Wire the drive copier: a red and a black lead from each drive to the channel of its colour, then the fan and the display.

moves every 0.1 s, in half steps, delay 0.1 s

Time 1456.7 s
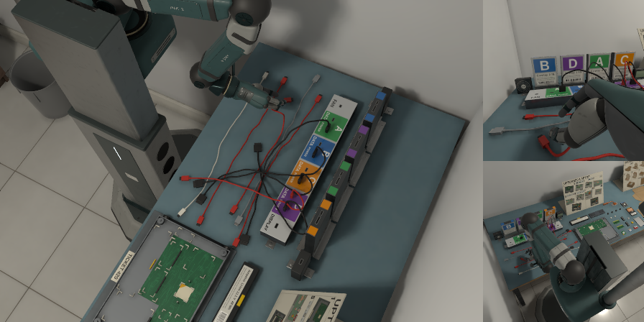C563 R501842469569567529554480418012t515527624i515566625m506543575e486736464

hold
hold
hold
hold
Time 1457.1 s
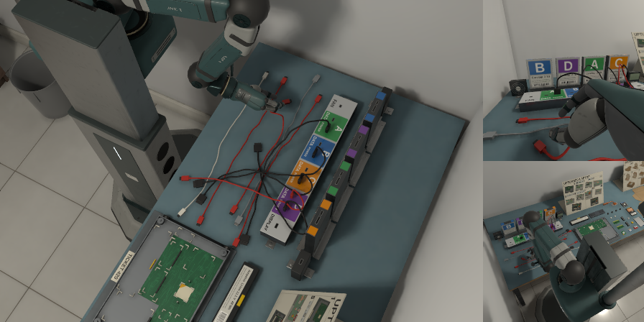C563 R500841468569567528553480418012t515527624i515566625m506543575e486735463

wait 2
Rt500497501i500506501m500500503
Rt500487502i500516502m499503518
Rt500472502i502527502m498522541
Rt501468499i503528499m497547546
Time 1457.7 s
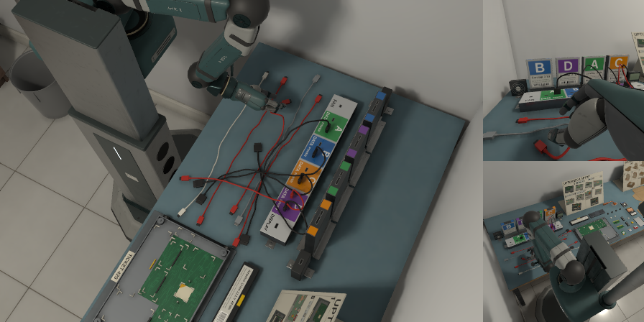C563 R500841468569567528553480418032t515516626i515581627m505545593e486735463

Rt501475497i503519498m498559532
Rt500484496i504513497m500545511
Ri503507499m501523501
Rm501508499
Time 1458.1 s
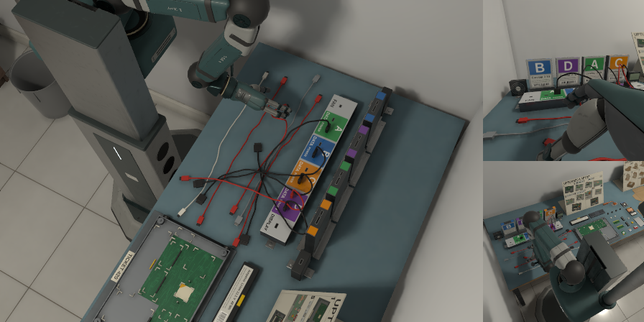C563 R500841468569567528553480418096t515489623i520603625m504604625e486735463

Rt500498500i501503499m500503500
hold
hold
hold
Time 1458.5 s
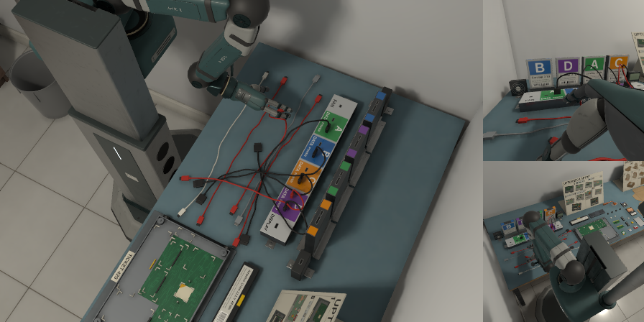C563 R500841468569567528553480418096t515487623i521602625m504606625e486735463

hold
hold
R502500493497498515500
R504498489495496529500
R498494488494492538500
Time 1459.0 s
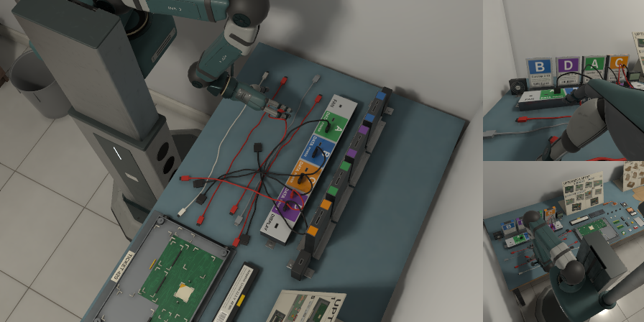C563 R501841467564572527555482418096t515487623i521601626m504606625e485728463

R493490491494490538500
R487488493492488535500
R484488492490486533500
R485488491489484531500
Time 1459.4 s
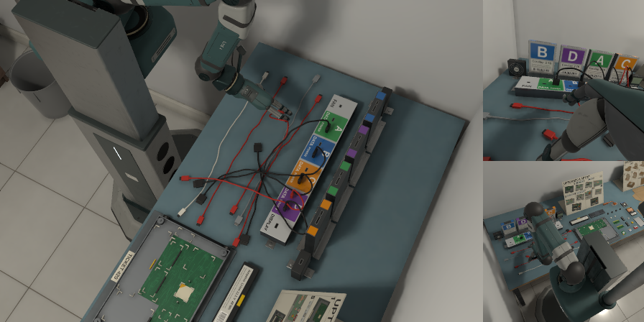C563 R498840465541587527564494423096t515487623i521601626m504606625e479711463

R485488491488482530500
R487488490487478528500
R488488492486476527500
R490488490486474524500
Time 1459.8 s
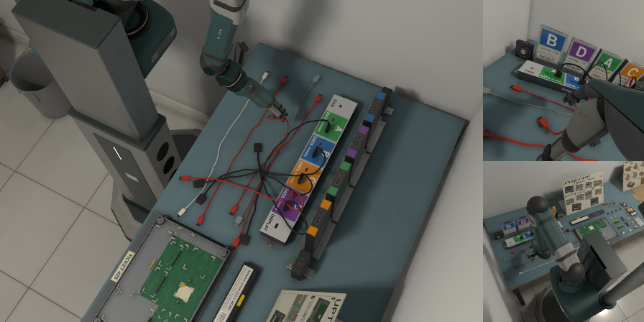C563 R494838463517596522575502434096t515487623i521601626m504606625e473700463

R490486487486474524500
R490484487487474523500
R488482489487472523500
R486482488489472522500
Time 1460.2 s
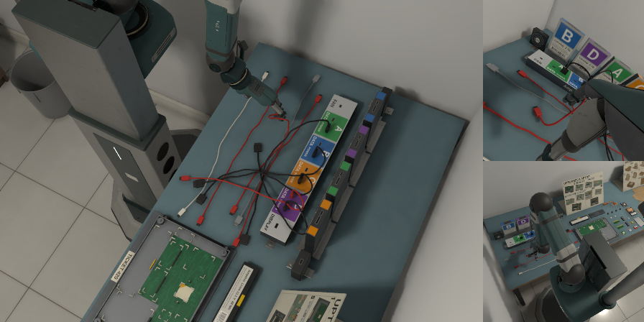C563 R491835461497599514585510449096t515487623i521601626m504606625e467691464

R484480490491474520500
R489486493494482512500
hold
hold
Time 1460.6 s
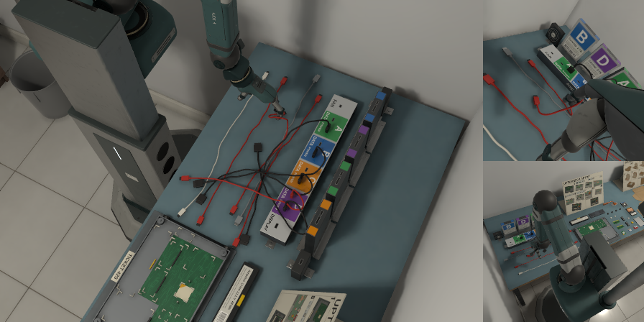C563 R488832459484599507591517462096t515488623i521601626m504606625e463687465

hold
Rt505503501i501506498
Rt534524502i502513495m500508499
Rt557555489i504528485m500522494
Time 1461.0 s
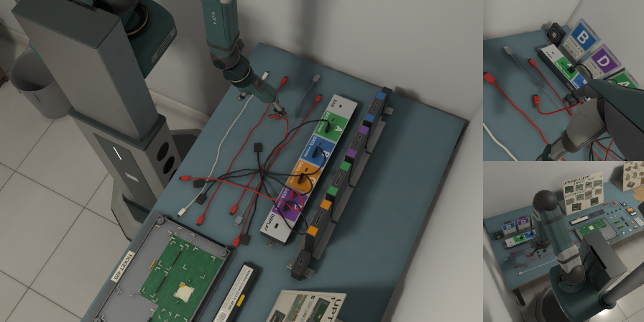C563 R488832459484599507591517462096t518489623i521603625m504607625e463687465

Rt554582469i505533478m500533488
Rt518591453i504531476m500532484
Rt489568460i503518484m500525483
Ri501508492
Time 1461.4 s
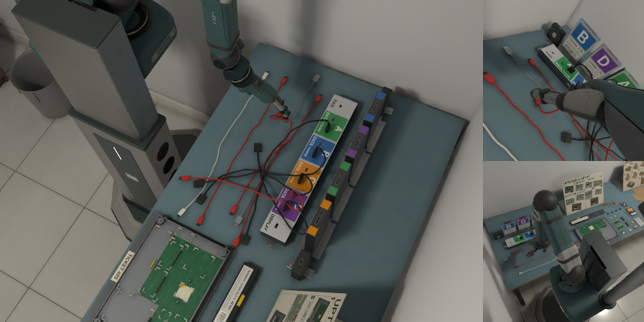C563 R488832459484599507591517462046t578578590i526637605m504642612e463687465

Rt487513493i501501499m500505496
R500500500501500502500t494499505i501496504m500475516
Rt491489513i502486512m501419517
R500500500500500500500t482483516i502477517m501393478
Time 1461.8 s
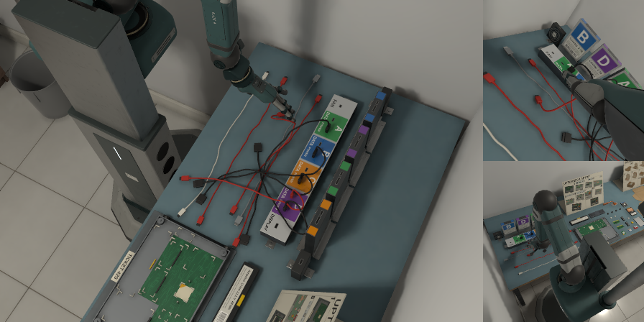C563 R488832459483598507591518462024t559599580i527638604m504638615e463687465

Rt476481512i502482512m501418442
Rt481490505i501488507
Rt490496500i500492504
Rt497497500i500492503m500500492
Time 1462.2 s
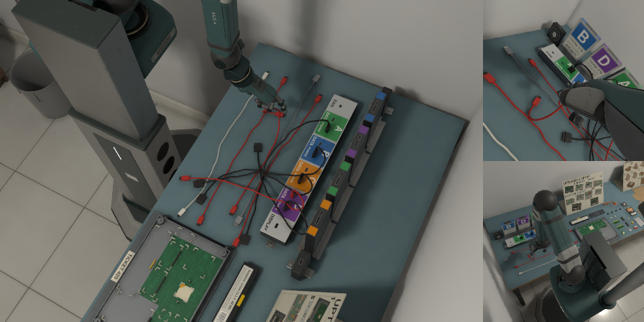C563 R488832459484598507591518462000t534581594i529617619m505540568e463687465

Rt500496502
Rt501496501
Rt499498501
hold
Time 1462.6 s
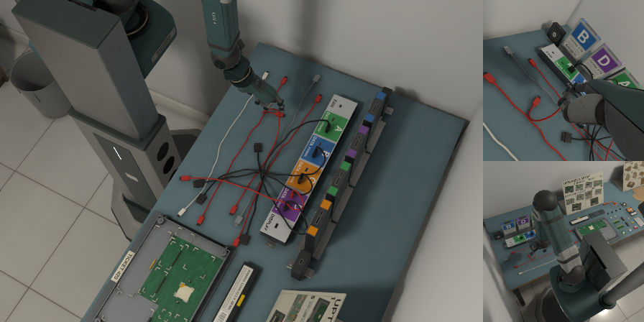C563 R488832459484598507591518462000t533578594i529610621m505540564e463687465

Rt499495507i498500501
Rt498480519i494499501m501501503
Rt491445531i492497502m501502507
Rt485423525i490494503
Rt486430511m500503508
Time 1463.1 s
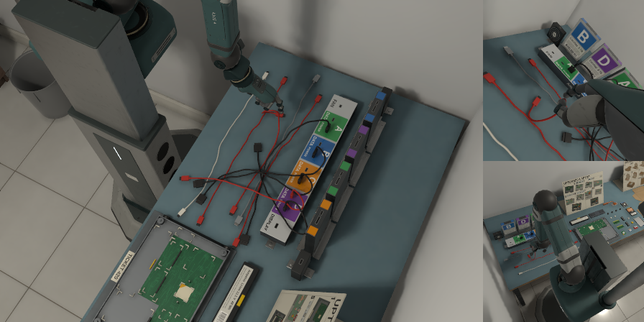C563 R488832459484598507591518462012t529548620i522608623m506541568e463687465

Rt490461500i494498501
Rt495482496
Rt497491497
hold
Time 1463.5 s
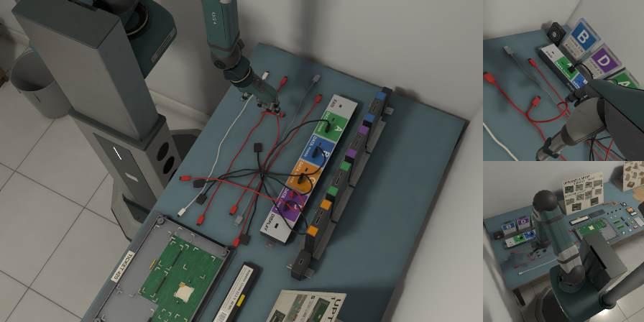C563 R488832459484598507591518462065t516493625i515604624m506543574e463687465

hold
hold
hold
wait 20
R531510511500500490500t500511502i500494501
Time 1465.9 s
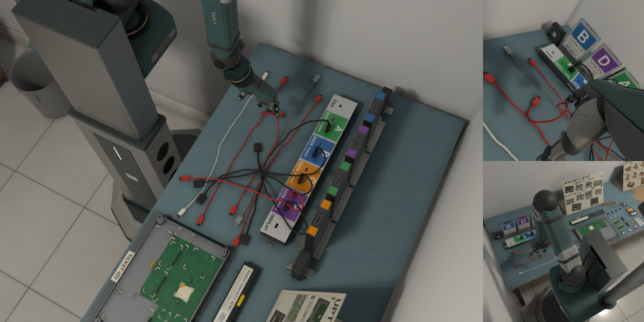C563 R488832459484598507591518462071t515488623i515604624m506544575e463687465

R562518520498498481500i500494501
R567520523499498480500i500495500
R557516524501498482500t500506500i500500499
R543512522500500484500t500504500
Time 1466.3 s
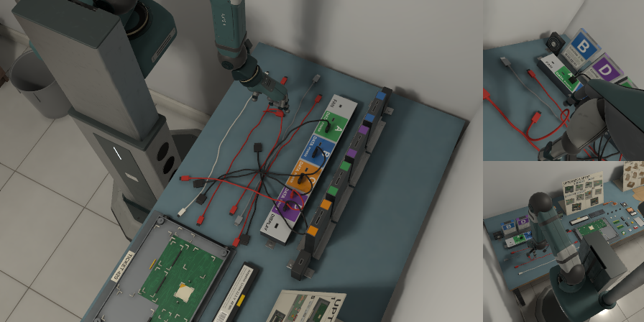C563 R500835462495600506593507463055t515498625i515594627m506544575e470694468

R533510520501500489500t500504500i500504498
R520506512501500494500t500504498i500504498
Rt500505496i500504498
R498500501499500498500t500505494i500509498
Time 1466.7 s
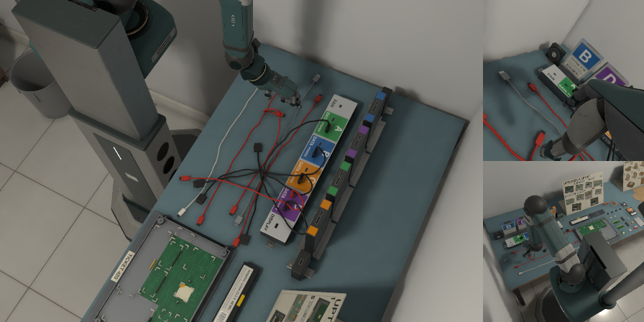C563 R506837465502600507593501463049t515503624i515593627m506544575e473696470

Rt500504493
R500500500500500500500t500503495
Rt500505491
Rt500506491
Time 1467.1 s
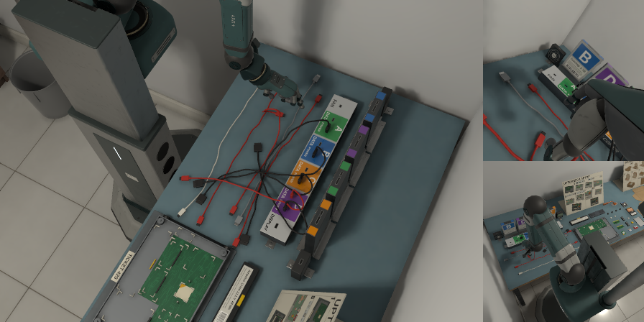C563 R506837465502600507593501464048t516509616i515601625m506544575e473696470

Rt500506492
Rt501506495
hold
R498516494500502500500t501505499
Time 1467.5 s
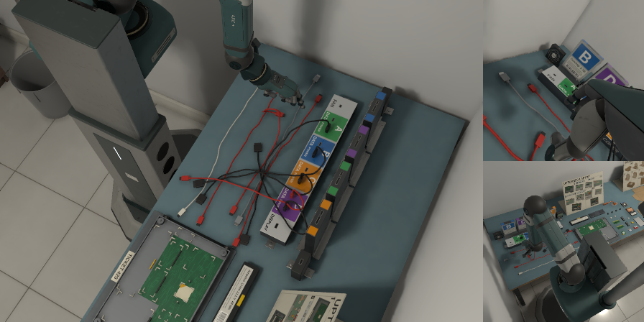C563 R506837465502600507593501464040t516517607i515601625m506544575e473696470

R494552479500506500500t500506500
R492576471499508498500
R492576473499506498500t500503500
R491564482500504500500
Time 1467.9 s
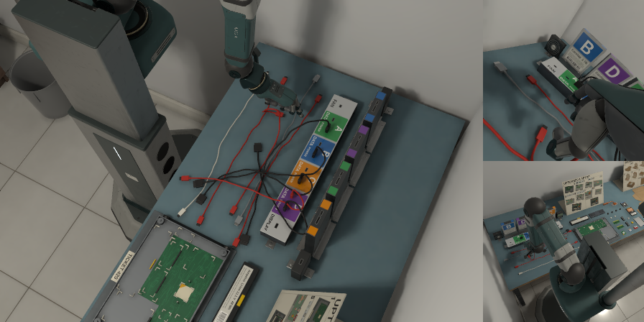C563 R505848461503600507592500460034t517523607i515601625m506544575e479710464

R494550492500502500500
R500534503t500496499i500499500
R504526518501496502500t500498499i499495501m500500498
R508522529502492506500t500501499i500490503m500500497
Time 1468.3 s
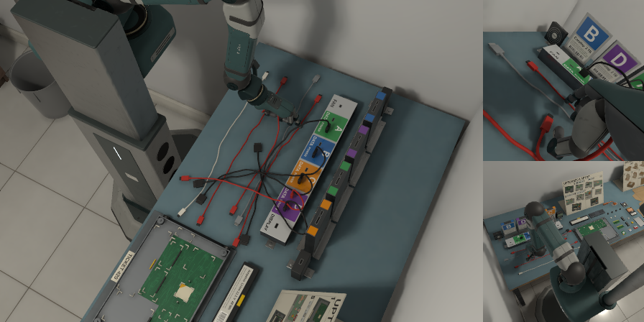C563 R504855460506600505591497459036t517522606i514602625m506544575e482717463

R507520535502490509500t500503499i503488503
R504520540503490510500m500500497
R502518542503490510500m500500497
R500510536t500501500m500500497
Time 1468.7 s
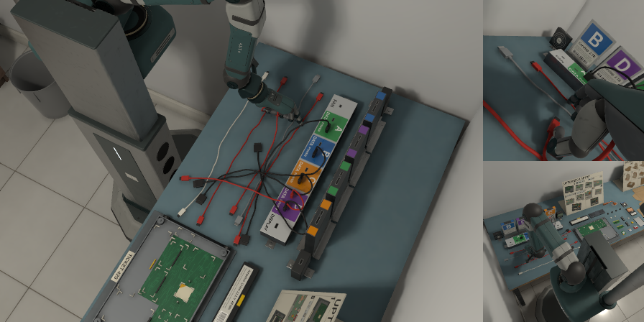C563 R505856464507600505593495463035t517524605i510605623m506544571e483717466

R499494524t500501500m500500497
R497478512t500501500m501500497
R498472504502498509500t500501500i502488503m501500497
R497476500m500500497
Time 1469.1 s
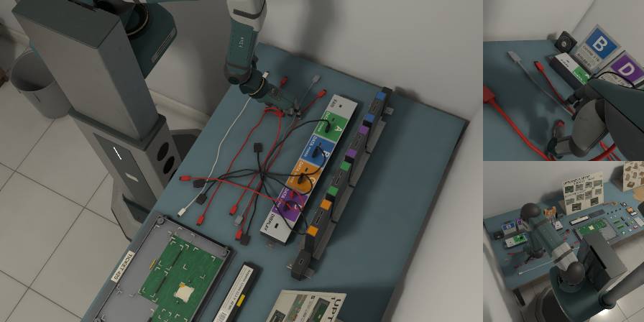C563 R505853466504600505594498465029t517525605i515593627m506544567e481712468

Ri500497501m500500497
R501496502t500498501i500505498m499500508
Ri500506498
Ri500507498
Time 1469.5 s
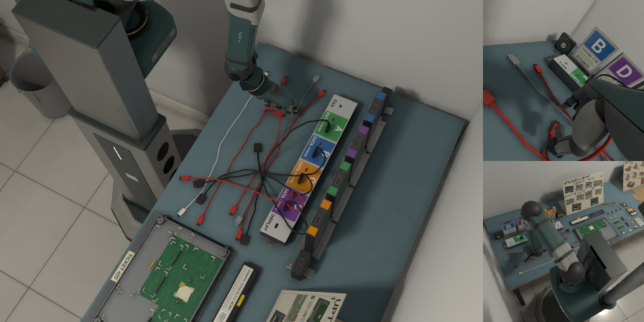C563 R504851466502600506594500466027t517524606i515591628m506543569e480710468

Ri500506498
Ri500506498
Rt500498500
Rt499497500i500506499
Rt499499500i500501500m501500498
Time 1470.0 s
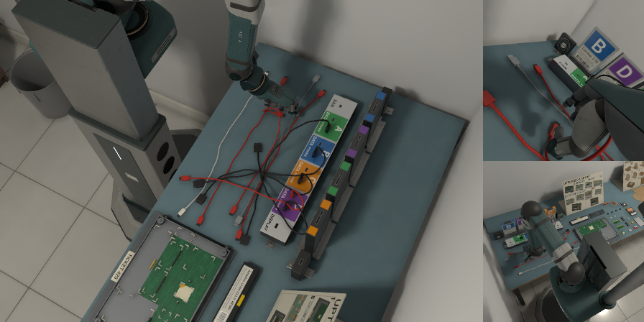C563 R504850466502600506594500466031t517522606i515593627m506544574e480710468

Rt500502499i500497501m501500497
hold
Rm500500497
Ri500498500m500500497
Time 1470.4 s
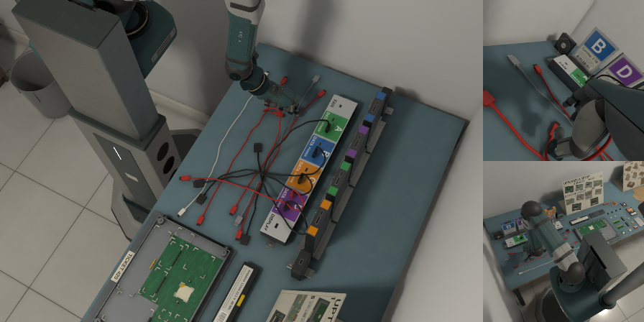C563 R504850466502600506594500466029t516523605i515591628m507544571e480710468

Rt500501500m500500497
Rm500500497
Rt500501500i500499500m500500497
Rt500501500m500500497
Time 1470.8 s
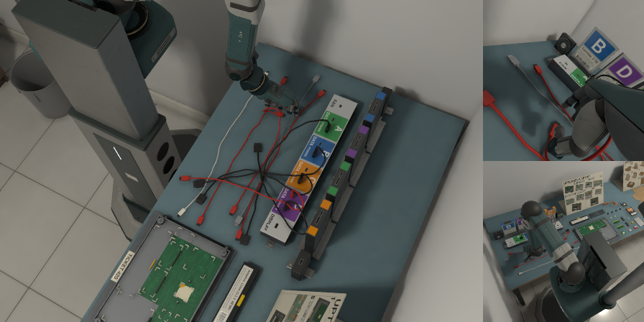C563 R504850466502600506594500466027t516524605i515589628m507544567e480710468

Rm500500497
hold
Rm500501498
hold
Rm500501499
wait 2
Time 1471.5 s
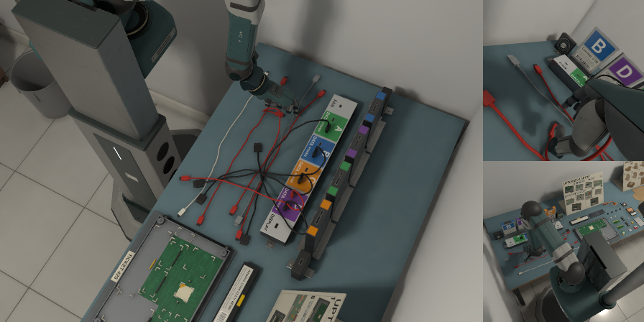C563 R504850466502600506594500466027t516525605i515589628m507545563e480710468

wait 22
Rt500498501i500506498m500499511
hold
Ri500505498
Ri500499499
hold
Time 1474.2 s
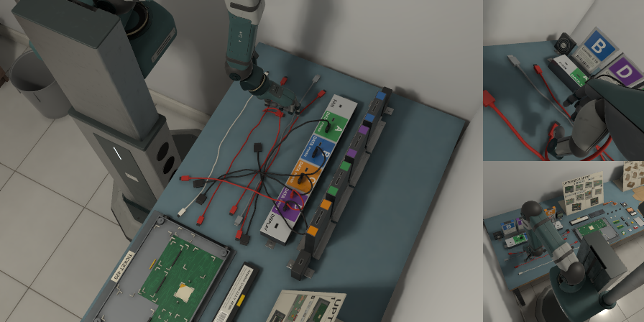C563 R504850466502600506594500466030t516523606i515594626m507544574e480710468

Rt500498500i500496498
Rt500495500i500495495
Ri500494492
Ri500495492
Ri500496492
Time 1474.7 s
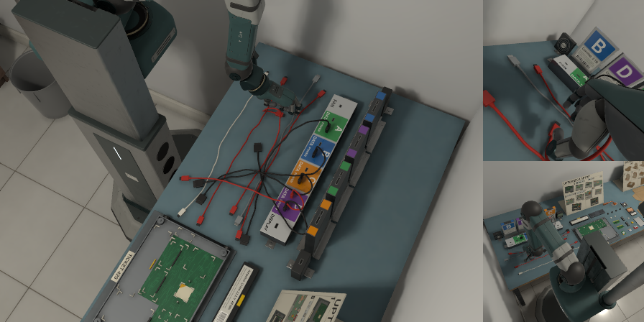C563 R504850466502600506594500466030t516519606i515585619m507544574e480710468

Rt500499500i500496492
Ri500496492
Ri501495494
Ri501495497
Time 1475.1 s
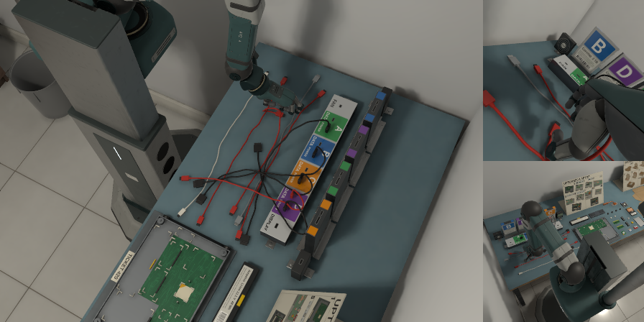C563 R504850466502600506594500466028t516518606i516580609m507544574e480710468

Ri501495499
Ri501495500
Ri501495500
Ri501495500
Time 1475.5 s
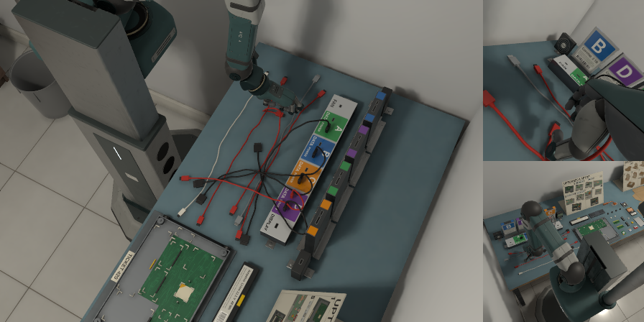C563 R504851466502600506594500466025t516518606i517573607m507544574e480710468

Ri500495500
Ri500495500
Ri500495500
Ri501495500
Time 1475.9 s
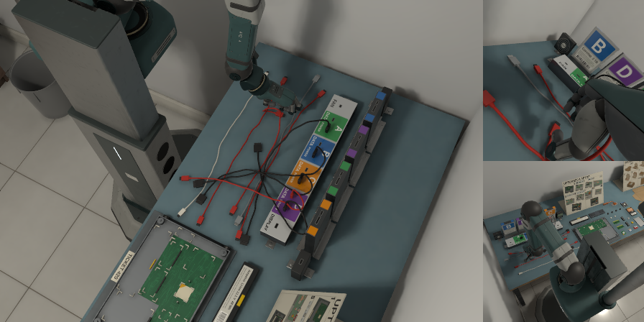C563 R504851466502600506594500466022t516518606i517567607m507544574e480710468

Ri501495500
Ri501495500
Ri500495500
Ri500495500
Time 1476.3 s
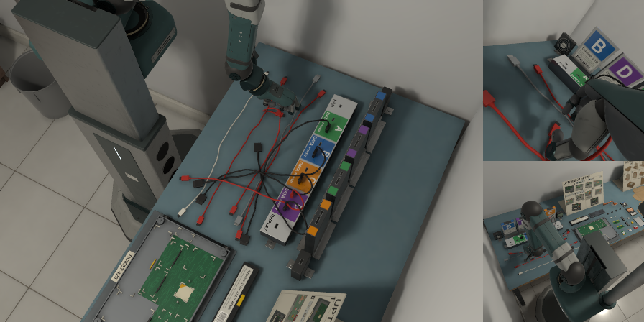C563 R504851466502600506594500466019t516518606i518562607m507544574e480710468

Ri500495500
Rt500509498i501493496m500500499
Rt500503500i500498500m500500501
Rt501504500
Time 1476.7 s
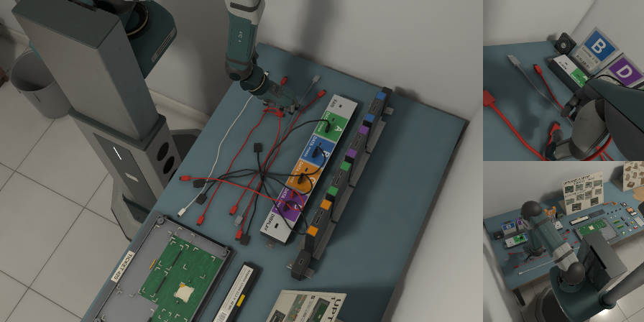C563 R504851466502600506594500466012t516522606i519555606m507544573e480710468

Rt501504501
hold
Rt501505500
Rt501505500
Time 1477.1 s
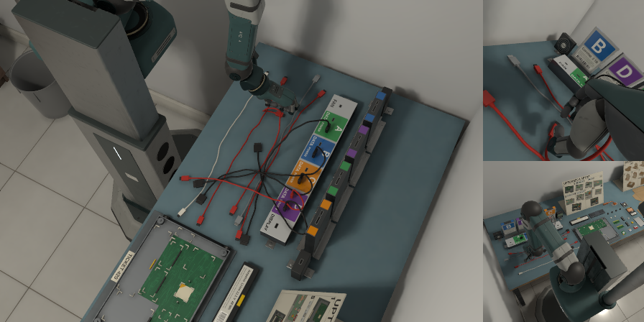C563 R504851466502600506594500466008t517526607i519556608m507544575e480710468

Rt500505500
Rt500505500
Rt500505500
Rt500505500
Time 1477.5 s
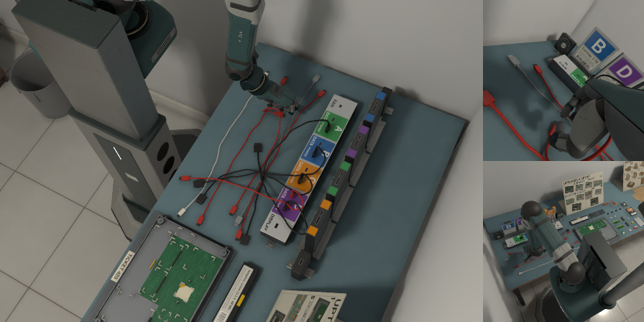C563 R504851466502600506594500466002t518532607i519556608m507544575e480710468

Rt500505499
Rt500507496i501493496m500500499
Rt500502500i500500501m499500500
Rt501503498i501496498m500500499
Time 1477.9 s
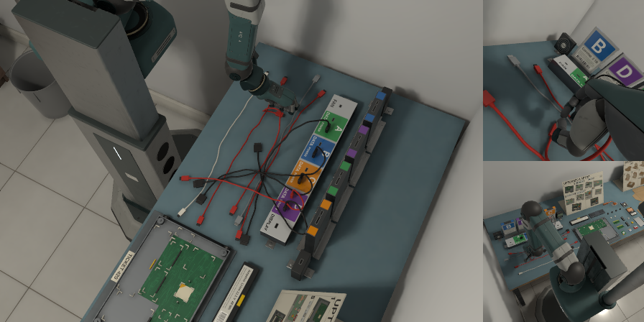C563 R504851466502600506594500466000t518539605i519553606m507544574e480710468

Rt500499502i499504502m499500500
hold
hold
R496514475502508499500
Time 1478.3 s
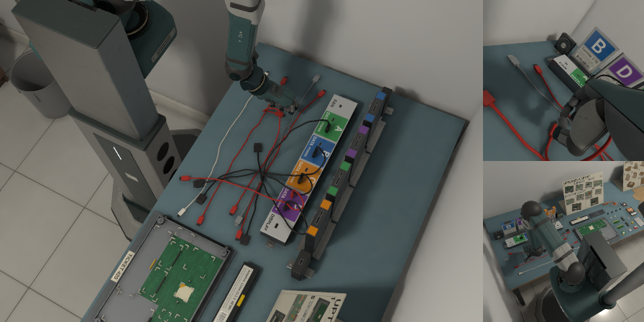C563 R504851466502600506594500466000t518539606i519556608m506544574e480710468

R494528454502516499500
R496536462502512499500
R499536486
R503522510500498500500
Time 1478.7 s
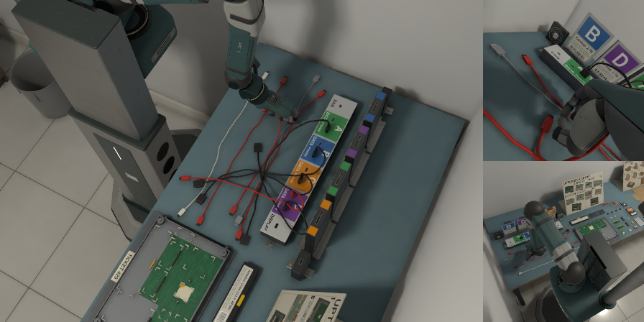C563 R504856460503600507591500459000t518538606i519556608m506544574e481717463

R507508525500492500500
R506500531500490500500
R505500529500492500500
R503500526500492500500
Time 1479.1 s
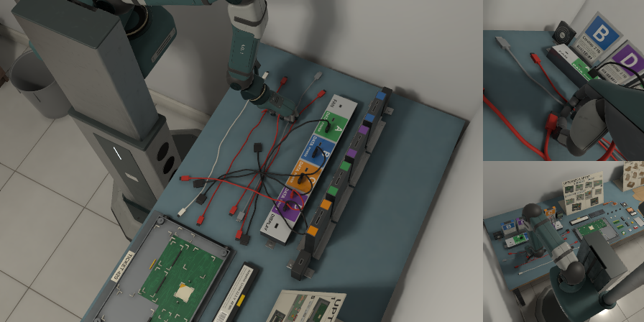C563 R505858464503600506593500463000t518538606i519556608m506544574e483718467

R499500521500494500500
R495490504498498501500
R493480485
R495482484497502500500
